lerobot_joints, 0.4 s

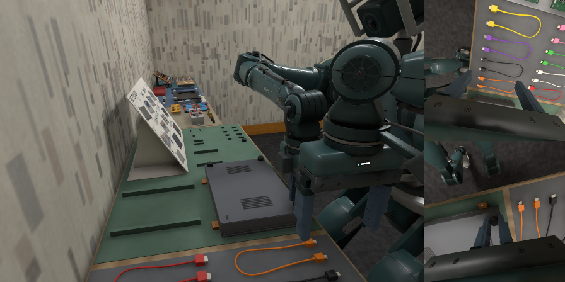R joints 104 -6 -97 93 104 -81 98, 327 122 65, 0 0 -100, 0 100 0, 17. L joints 140 69 -123 117 -68 95 134, 366 314 159, 0 -1 -100, 100 -1 0, 90. Torso joints 267. Base. Camera 570 576 407, -12 -92 -37, -99 15 -5
{"right_j1.pos": 104.4, "right_j2.pos": -6.4, "right_j3.pos": -96.5, "right_j4.pos": 93.2, "right_j5.pos": 103.7, "right_j6.pos": -81.4, "right_j7.pos": 98.0, "right_grip.pos": 15, "left_j1.pos": 140.1, "left_j2.pos": 68.9, "left_j3.pos": -123.1, "left_j4.pos": 117.3, "left_j5.pos": -68.4, "left_j6.pos": 94.9, "left_j7.pos": 133.8, "left_grip.pos": 82, "t1.pos": 267.3, "forward.pos": 0.0, "left.pos": 0.0, "turn_left.pos": 0.0}

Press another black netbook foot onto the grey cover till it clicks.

{"right_j1.pos": 103.4, "right_j2.pos": -6.5, "right_j3.pos": -97.4, "right_j4.pos": 93.4, "right_j5.pos": 102.7, "right_j6.pos": -80.6, "right_j7.pos": 98.2, "right_grip.pos": 0, "left_j1.pos": 140.1, "left_j2.pos": 68.9, "left_j3.pos": -123.1, "left_j4.pos": 117.3, "left_j5.pos": -68.4, "left_j6.pos": 94.9, "left_j7.pos": 133.8, "left_grip.pos": 82, "t1.pos": 267.3, "forward.pos": 0.1, "left.pos": 0.1, "turn_left.pos": 0.0}
